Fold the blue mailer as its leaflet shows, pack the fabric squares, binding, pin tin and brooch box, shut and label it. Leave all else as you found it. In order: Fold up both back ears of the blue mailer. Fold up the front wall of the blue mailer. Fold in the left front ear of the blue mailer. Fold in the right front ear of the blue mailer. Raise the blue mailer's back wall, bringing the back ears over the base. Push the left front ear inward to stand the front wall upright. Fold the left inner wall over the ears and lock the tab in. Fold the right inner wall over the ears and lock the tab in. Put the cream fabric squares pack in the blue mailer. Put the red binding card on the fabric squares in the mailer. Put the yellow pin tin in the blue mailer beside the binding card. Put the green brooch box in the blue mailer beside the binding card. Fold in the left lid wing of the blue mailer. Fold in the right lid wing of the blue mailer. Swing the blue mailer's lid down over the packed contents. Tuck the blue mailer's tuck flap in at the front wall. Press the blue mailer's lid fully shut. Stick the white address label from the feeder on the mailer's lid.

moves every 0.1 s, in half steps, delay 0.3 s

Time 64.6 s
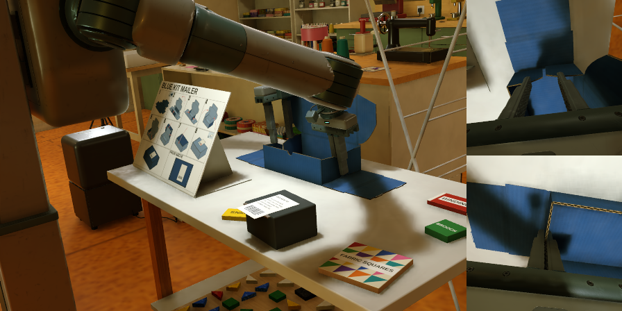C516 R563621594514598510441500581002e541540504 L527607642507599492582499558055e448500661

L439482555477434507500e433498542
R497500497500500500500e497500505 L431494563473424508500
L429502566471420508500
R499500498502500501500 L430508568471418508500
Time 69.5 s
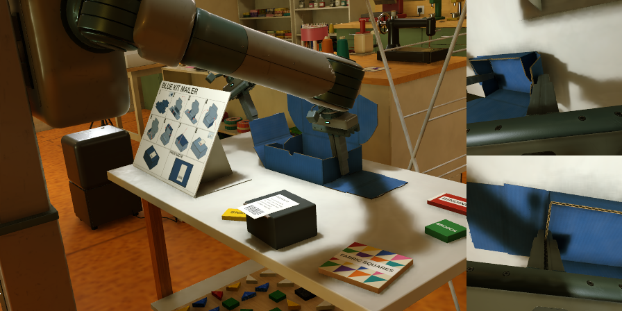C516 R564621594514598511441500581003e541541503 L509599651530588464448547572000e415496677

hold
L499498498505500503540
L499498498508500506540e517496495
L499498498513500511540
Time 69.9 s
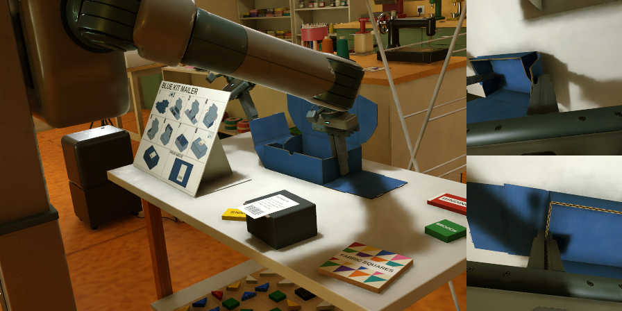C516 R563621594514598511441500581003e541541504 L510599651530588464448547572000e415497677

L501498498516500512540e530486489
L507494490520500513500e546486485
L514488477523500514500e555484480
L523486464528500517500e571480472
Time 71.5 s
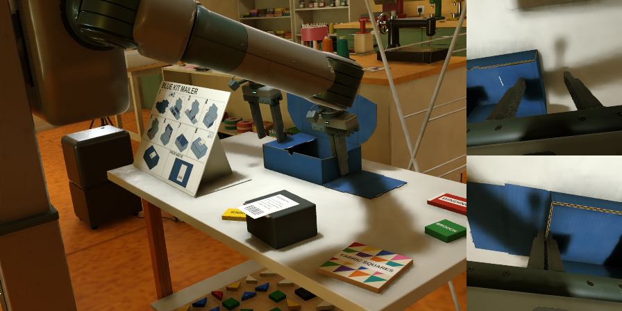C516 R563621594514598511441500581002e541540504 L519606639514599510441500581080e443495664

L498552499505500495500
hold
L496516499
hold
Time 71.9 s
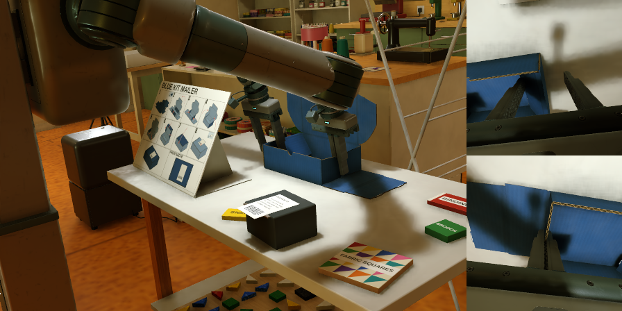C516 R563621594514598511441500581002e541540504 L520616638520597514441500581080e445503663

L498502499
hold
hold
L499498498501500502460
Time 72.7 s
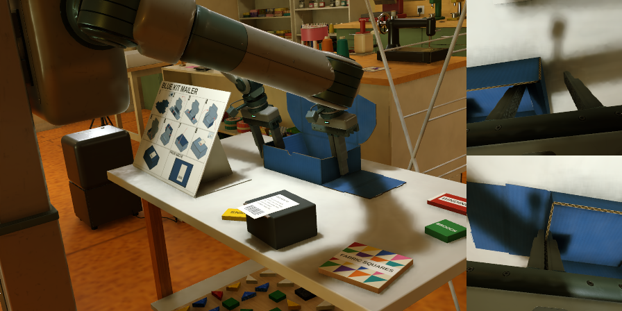C516 R563621594514598511441500581002e541540504 L519620638521597515441500581072e445506663

Le512496492
L501500496
L501504496
L501514496
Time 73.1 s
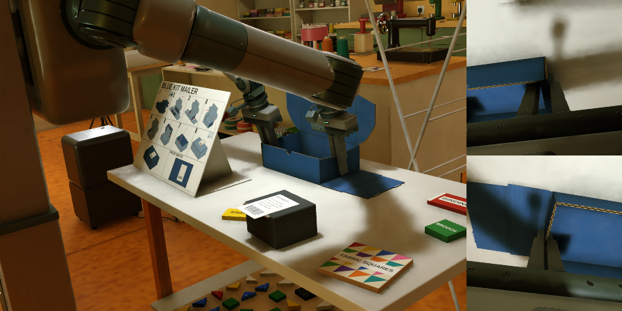C516 R563621594514598511442500581003e541540504 L520620637522597514441501581010e445505662

L499524498
L499528498
L499532498
L498528499
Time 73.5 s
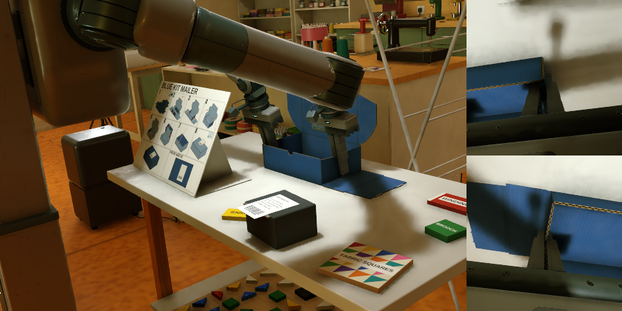C516 R563621594515598510441500581002e541540504 L520620637521597515441500581009e446505662

L498522499
L498512499
L498504499
L498502499
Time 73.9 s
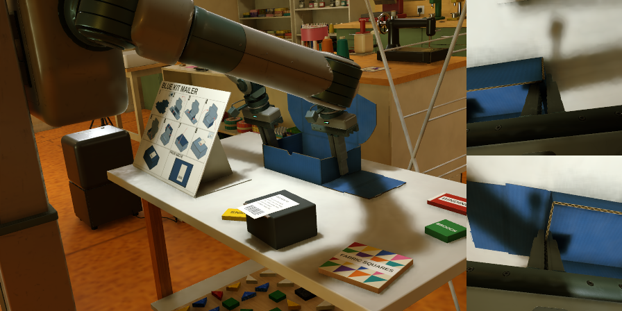C516 R563621594515598510441500581002e541540504 L520620637521597516442500581009e447506661

hold
hold
hold
R499498498500500500522 L499498498
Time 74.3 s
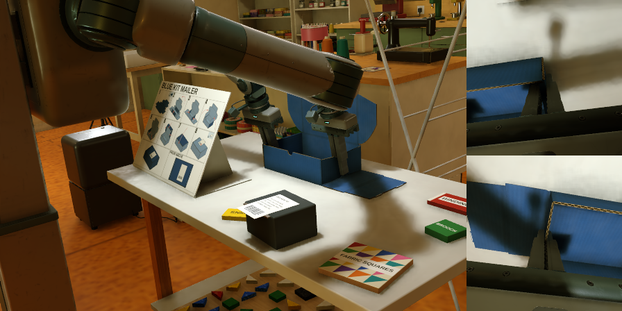C516 R563621594514598511441500581002e541540504 L520620637521597516441500581009e446506662

R498494499 L499496498
R498480499 L498494499
R498462499 L498492499
R499438498
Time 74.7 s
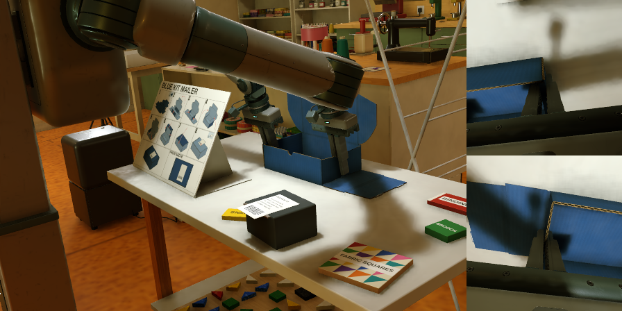C516 R563621594514598511441500581020e541540504 L520620637521597516441500581009e446506662

R501420496
R503412489501500502500e521454488
R506416477504500505500
R516432452507500510500 L499498498499500498500
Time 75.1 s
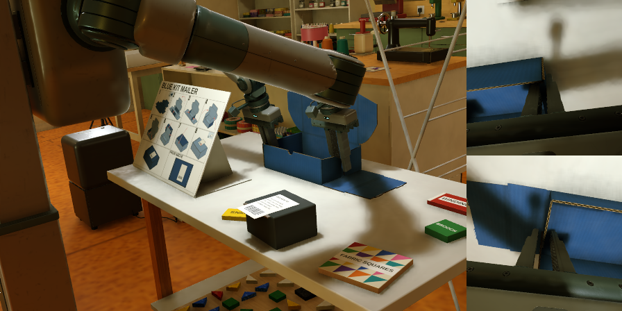C516 R563617594515598510441500581024e542538503 L520620637521597515441500581009e446505662

R525452426513500517500
R537472404517498522500 L499498498497500497500
R546490389520498526500 L499496498495500495500
R552506383520498528500 L498496499492500494500e490502507
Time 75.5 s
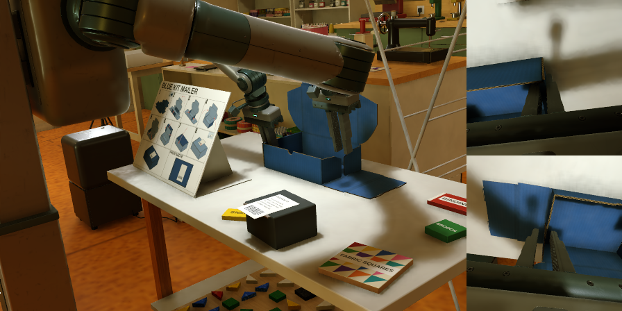C516 R564604592513598512441498581024e546532499 L520620637521597515441499581009e446505662

R554518383522498527500 L498496499492500492500
R553530385522498527500 L496498501490500493500
R552540390522498527500 L496498501490500493500
R548552399520498528500 L496498501490500493500
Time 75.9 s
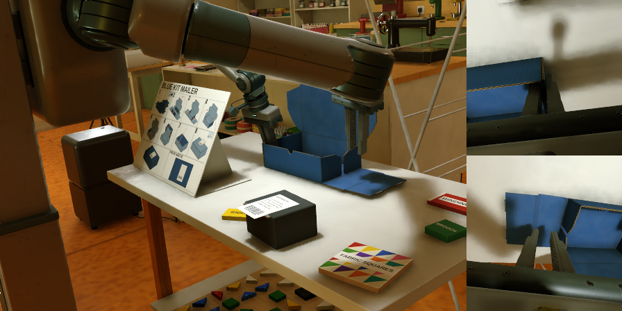C516 R571601576500598522442482579024e549533478 L520620637522597513441502581009e445506663

R543558409520498526500 L498498501492500492500
R532552429516500520500e486526473 L498498501
R521540448512500513500
R512522470
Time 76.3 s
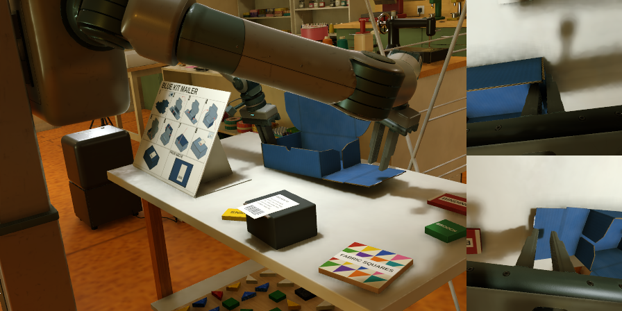C516 R579607558485593533445464575024e547537462 L520620637525596508442509581009e441506665

hold
hold
R498500499500500500500
R498498501
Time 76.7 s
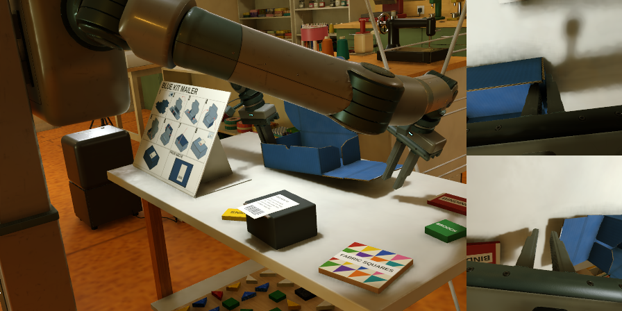C516 R584614549476588540449453572024e545540457 L520620637527596506442511580009e439506666

hold
hold
hold
hold
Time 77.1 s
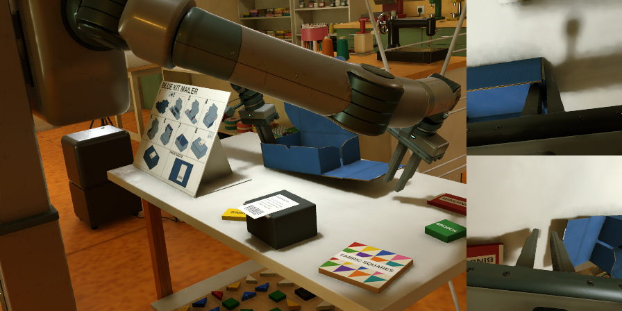C516 R584615548476588540449453572024e545541457 L520620637527596506442511580009e439506666

R496496499 L496498501
hold
R496496499
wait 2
R495506504500500500476
R492516508
R487526514
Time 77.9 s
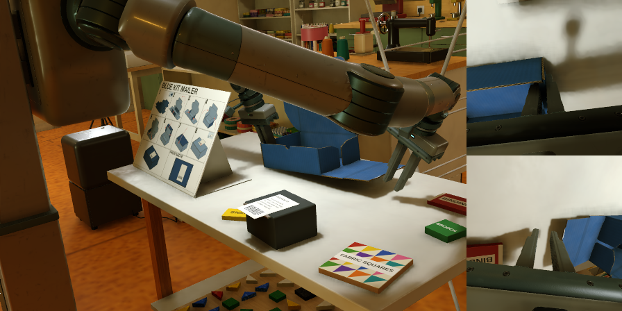C516 R584615548476588540449453572024e545541457 L520620637527596506442511581009e439506666

R486532516
R483530519
R478526525
R472516535
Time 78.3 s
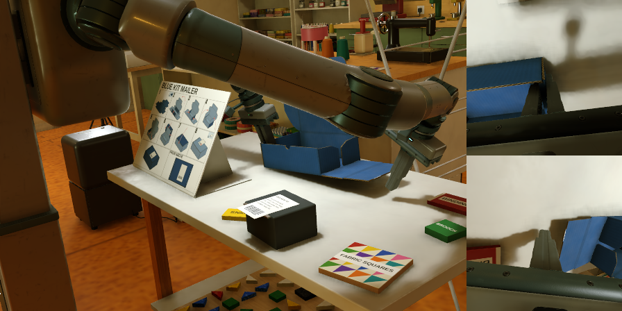C516 R583618549476588540449453572000e544542458 L520620637527596506442511581009e439506666

R466504543
R464484543
R466462543 L498496499500500500500
R471440537 L498496499503500503500
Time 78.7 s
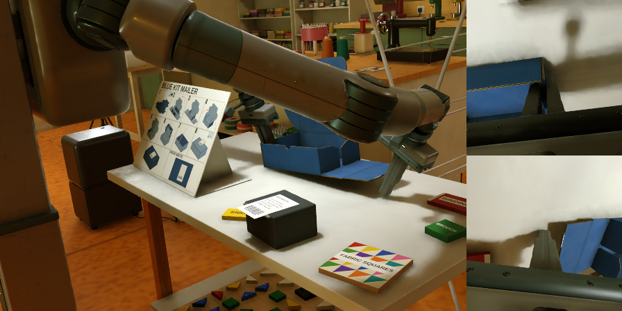C516 R580622554476588540449453572000e543544461 L520620637527596506442511580009e439506666

R471424535e515470510 L501496496505500505500
R466420541 L504496491507500504500
R463420546 L506496492507500502500
R457430554 L504494493507502502500
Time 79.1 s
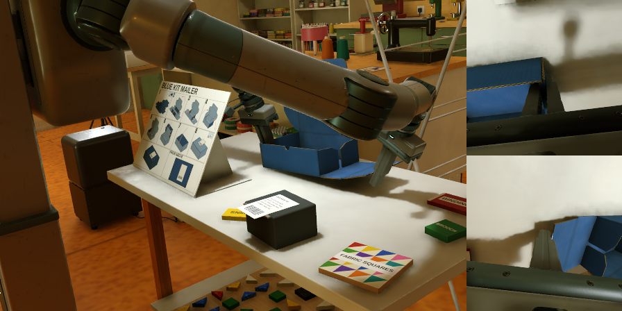C516 R576616560476588540449453572000e544544463 L519620638525596508441509581009e439506666

R454440559 L503494495507502504500
R456456556
R463468546 L499496498505500503500
R477480529
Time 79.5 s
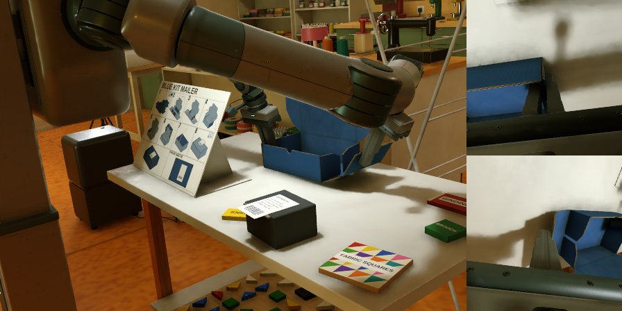C516 R570605567476588540449453572000e546539464 L520620637522597513441503581009e443506664

R485490515
hold
hold
hold
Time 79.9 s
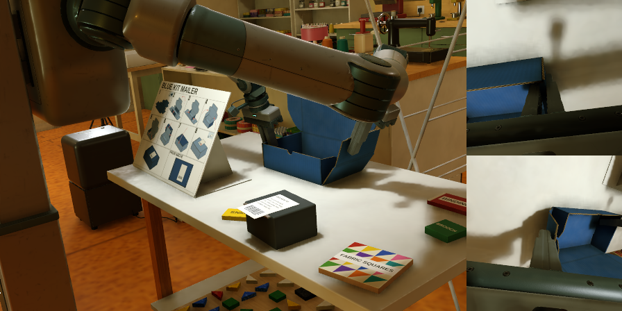C516 R566600574476588540449453572000e547538468 L520620637521597515441500581009e446505662

R498498499497500497540
R499498498492500494540
R499498498487500489540
R498496501484500488540
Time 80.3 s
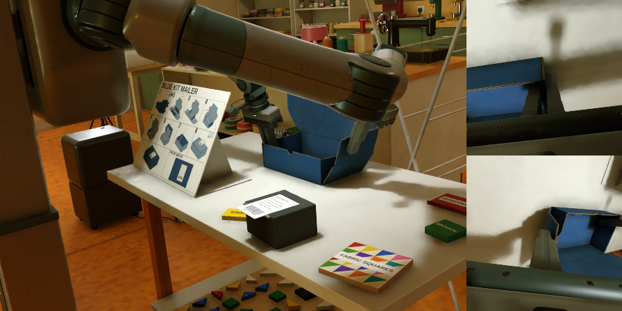C516 R565600574476588540449453572000e547538469 L520620637521597516441499581009e446505662

R493492510481500485500
R483490521479500483500
R474488532475500478500
R469488538474500474500e505470584
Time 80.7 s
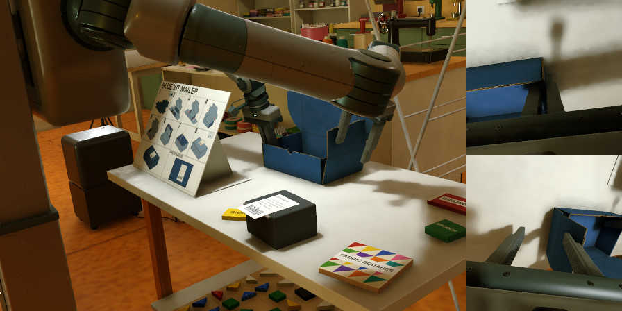C516 R565600574480592534447461575080e548536471 L520620637521597515441500581009e446505662

R466494543472502468500e501468593
R468502540471502464500
R471518537476502467500
R475534530484500471500
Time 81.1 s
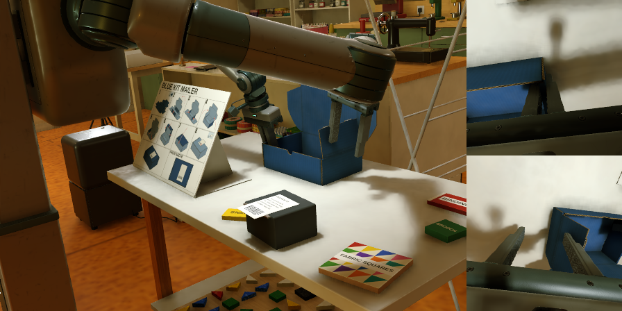C516 R562598579491597521443477579080e549532480 L520620637521597516441500581009e446505662

R481548522494500479500
R487556512501500483500
R490560507506500486500
R491564507509500487500
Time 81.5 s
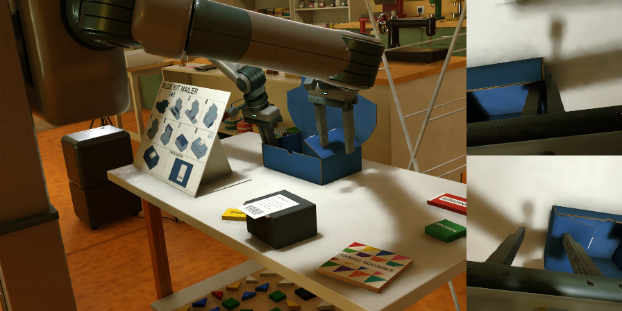C516 R558601585509599509442498581080e548529493 L520620638521597516442500581009e446505662

R493568504509500489500
R494572502507500490500
R498564499506500492500 L499498498
R499550498
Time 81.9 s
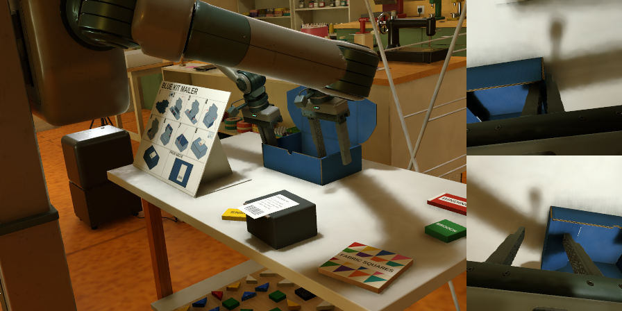C516 R556610587517598512442500581080e546534494 L520620637521597516441499581009e446505662

R499532498
hold
hold
hold
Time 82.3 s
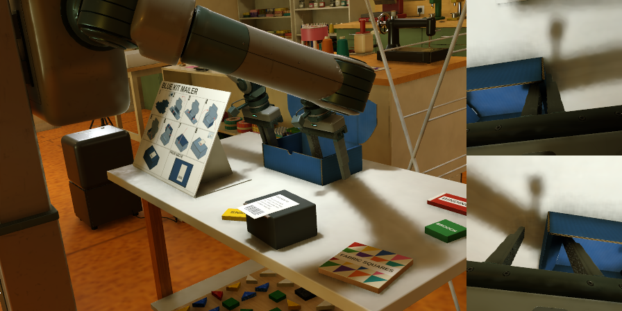C516 R556620588520597515442499581080e544541493 L520620637521597516441500581009e446505662

hold
R498498499499500498460
R496496499499500498460
R496494501499500498460
R501494498499500498460
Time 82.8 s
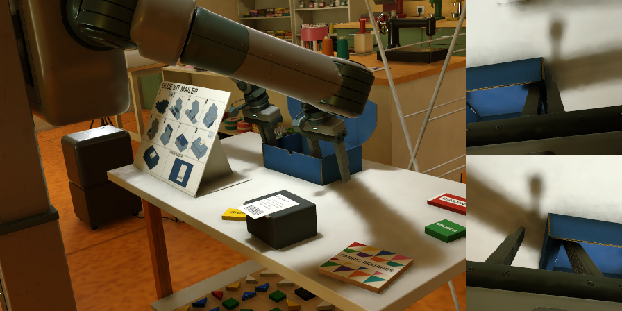C516 R556621588521597515442500581080e543542493 L520620637521597516441500581009e446505662

R503494495498500499463
R501496496498500499500
R498498501
R498504501e499498511
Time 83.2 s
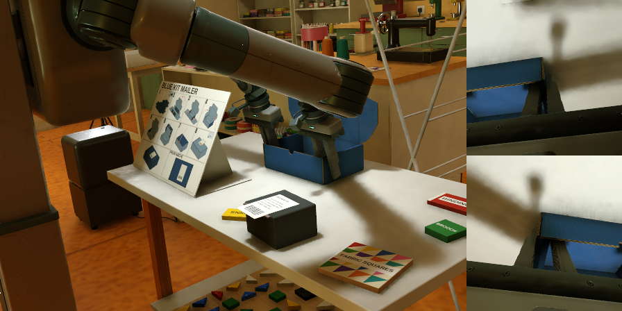C516 R555620589521596516441499581022e543542493 L520620636521597515442501581009e446505662

R498516501e496502509
R498524499
R497528497
R499532496
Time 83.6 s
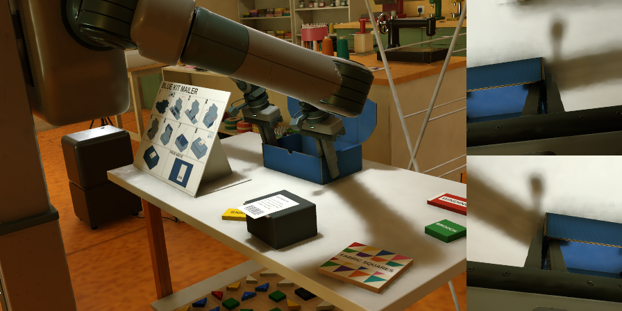C516 R555620589521597515442500581008e543542494 L520620637521597515441500581009e446505662

R499528496
R499520496
R499512496
R499504496
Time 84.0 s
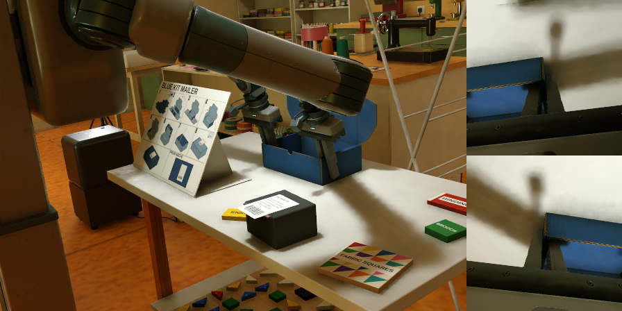C516 R555621589521596516441499581009e543541494 L520620637520597516441499581009e446505662

R499502496
hold
hold
hold
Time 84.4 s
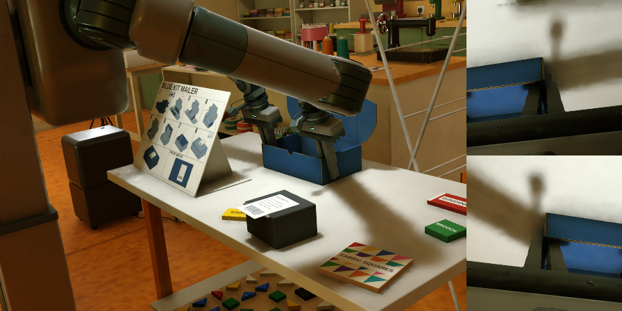C516 R555621589521596516441500581009e543542494 L520620637521597515441500581009e446505662

L499494498500500500515
L499490498
L498472499
L498450499e495468505
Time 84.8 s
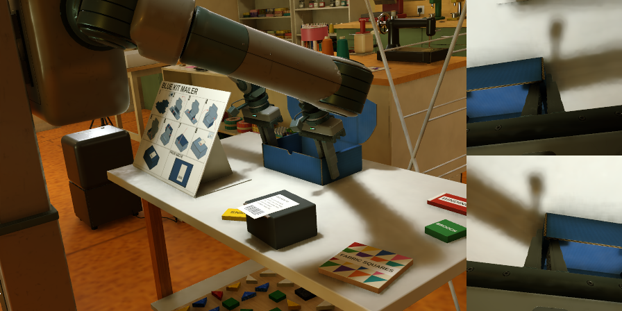C516 R555621589521596516441499581009e543542494 L520620637521597516441500581011e446505662

L498420499e491446511
L501400498e486432510
L513394494496500499500e488436508
L531402491493500498500e501446498
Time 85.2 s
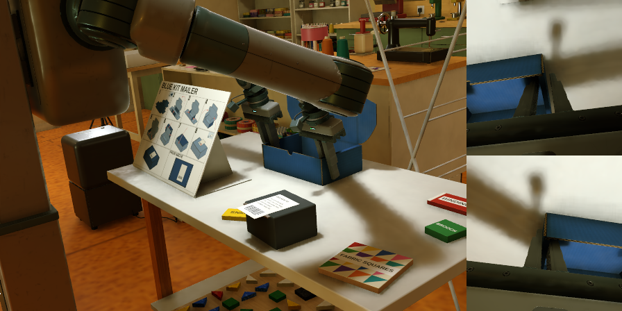C516 R555621589521596516441500581009e543541494 L520615637521597516441500581024e445503663

L564428484487500497500
L595452475482502497500
L613474460478502496500
L619488442475502493500
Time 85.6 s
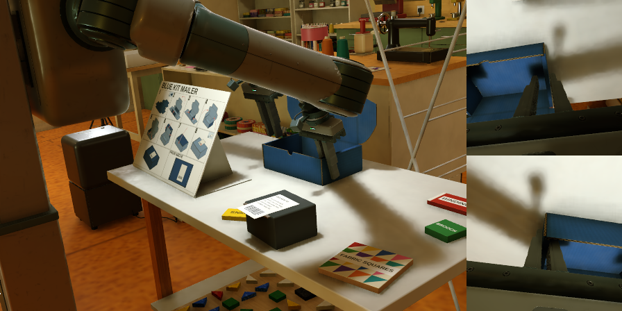C516 R555621589521596515441500581009e543542494 L523600637522597513441502581024e443493664

L614494420475502493500e564546449
L608498403474502491500e567550444
L602500390474502491500e569550437
L596504385473502491500e568552433
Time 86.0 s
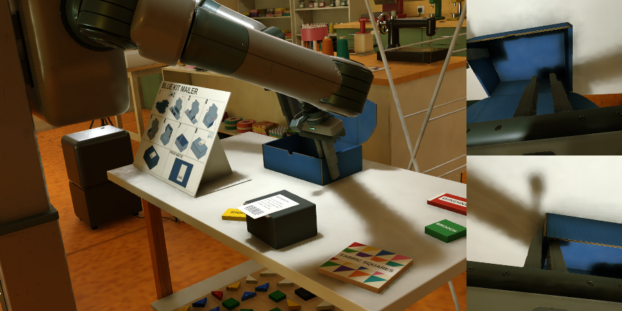C516 R555621588521596515441500581009e543542494 L540595630524597502442513581024e450494659

L593506386473502491500
L584512393475502493500
L569514412479502493500
L548514434486502494500
